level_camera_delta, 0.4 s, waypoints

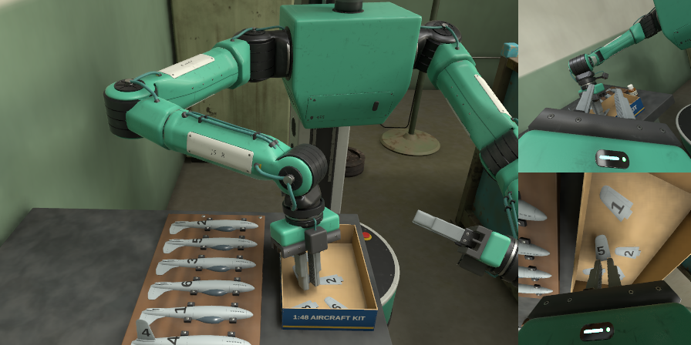R 88 561 574, 10 98 -19, 90 -1 43, 11. L 267 436 584, -85 -17 49, 31 60 74, 39. Camera 589, 0 51 86, 100 0 0

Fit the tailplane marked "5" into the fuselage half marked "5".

R504432514496537473498 L500500501500500500500
